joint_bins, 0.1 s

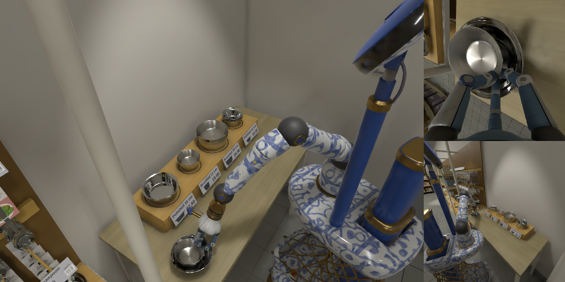R joints -78 45 -6 95 -135 -16 -57, 200 603 57, 0 49 -87, 1 -87 -49, 5, tips 0 -3 144, 10 10 149, -11 10 149. Torso joints 528. Camera -367 872 1107, 65 -41 -65, -57 -82 -5

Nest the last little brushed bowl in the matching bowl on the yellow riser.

126 126 125 128 127 126 130 7 128 128 128 128 128 128 128 128 128 128
